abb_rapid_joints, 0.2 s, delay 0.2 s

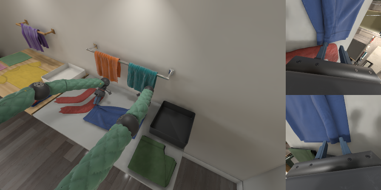R joints 86 5 -140 25 -39 88 -84, 1013 -185 66, -36 0 -93, 93 9 -36, 39. L joints 77 18 -103 40 -67 113 -64, 891 234 59, -74 0 -68, -68 -5 73, 38. Torso joints 733. Base. Camera 312 -444 1011, 66 26 -70, 44 -89 9
T_ROB_R: MoveAbsJ [86.2,4.6,-139.6,24.7,-39.5,87.8,-83.6], vmax, fine, tool0;
T_ROB_R: g_MoveTo 38.8;
T_ROB_L: MoveAbsJ [77.5,18.1,-103.0,39.8,-67.4,113.5,-64.1], vmax, fine, tool0;
T_ROB_L: g_MoveTo 38.3;
Set_torso [733.4];
Set_base [0.0,0.0,0.0];

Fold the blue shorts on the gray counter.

T_ROB_R: MoveAbsJ [86.5,4.9,-139.5,25.4,-39.6,87.4,-83.4], vmax, fine, tool0;
T_ROB_L: MoveAbsJ [79.8,15.7,-109.8,36.1,-62.2,113.6,-67.3], vmax, fine, tool0;
